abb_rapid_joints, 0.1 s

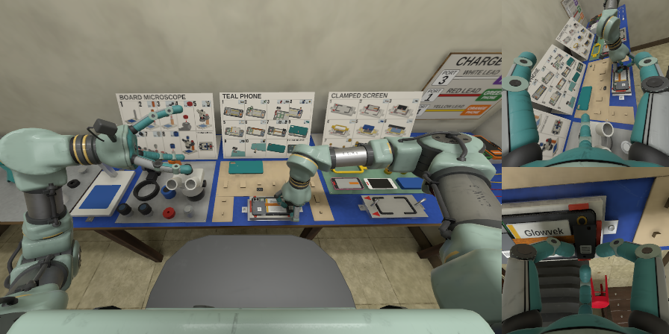R joints 83 36 -105 117 -125 93 -2, 385 -147 36, -12 -1 -99, -54 -84 7, 34, tips 0 -25 132, 21 13 133, -21 12 132. L joints 26 41 10 133 -106 91 -129, 405 169 331, 36 -90 -26, -92 -38 3, 142, tips 0 82 147, 71 -41 147, -71 -41 147. Torso joints 331. Base. Head 0 49. Camera 103 1 599, 66 0 -75, 0 -100 0
T_ROB_R: MoveAbsJ [83.0,36.0,-104.7,117.1,-125.1,92.7,-2.3], vmax, fine, tool0;
T_ROB_R: g_MoveTo 33.7;
T_ROB_R: Set_thumb [0.0,-25.4,132.5];
T_ROB_R: Set_index [21.4,12.8,132.6];
T_ROB_R: Set_middle [-20.9,12.1,132.1];
T_ROB_L: MoveAbsJ [25.8,41.2,10.3,133.4,-105.9,90.9,-128.7], vmax, fine, tool0;
T_ROB_L: g_MoveTo 142.1;
T_ROB_L: Set_thumb [0.0,82.0,146.6];
T_ROB_L: Set_index [71.1,-41.0,146.5];
T_ROB_L: Set_middle [-71.1,-41.1,146.5];
Set_torso [331.4];
Set_base [0.0,0.0,0.0];
Set_head [-0.1,48.7];

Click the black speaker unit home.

T_ROB_R: MoveAbsJ [84.4,36.3,-104.2,117.7,-124.0,93.6,-2.8], vmax, fine, tool0;
T_ROB_R: g_MoveTo 34.1;
T_ROB_R: Set_index [21.2,12.8,132.7];
T_ROB_R: Set_middle [-20.5,12.1,131.9];
Set_base [0.2,0.1,0.0];
Set_head [-0.2,48.6];
